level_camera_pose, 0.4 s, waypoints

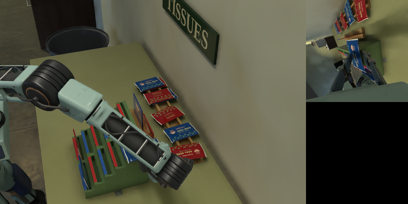R -30 812 790, -27 57 77, 19 82 -54, 42. Base. Camera 971, 0 61 79, 100 1 0
R493703447473557577519582446042 B500500500

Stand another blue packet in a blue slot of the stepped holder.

R492695449473558577519582446042
